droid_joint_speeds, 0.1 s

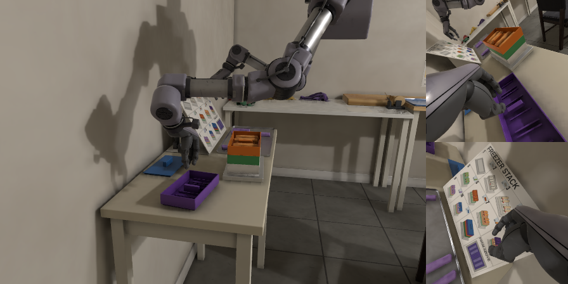R joints 12 9 107 28 -90 -31, 504 -258 190, -3 -5 -100, 78 62 -5, 12, tips 15 28 124, 22 66 125, 5 44 74, -11 40 66, -27 37 59. L joints 20 35 67 68 -102 -106, 425 455 103, 0 0 -100, 11 99 0, 21, tips 15 -29 124, 22 -65 126, 5 -65 125, -11 -40 66, -27 -38 59. Torso joints 718. Base. Camera 114 1366 455, 24 -93 -29, -97 -25 0

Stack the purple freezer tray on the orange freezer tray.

[0.00, 0.01, 0.00, 0.00, 0.00, 0.00, 0.88, 0.000, 0.000, 0.000, 0.000, 0.000, 0.000, 0.000, 0.000, 0.000, 0.000, 0.000, 0.000, 0.000, 0.000, 0.000, 0.16, -0.14, -0.68, -0.20, 0.23, -0.45, 0.79, 0.000, 0.000, 0.000, 0.000, 0.000, 0.000, 0.000, 0.000, 0.000, 0.000, 0.000, 0.000, 0.000, 0.000, 0.000, 0.000, 0.003, -0.001, 0.00]
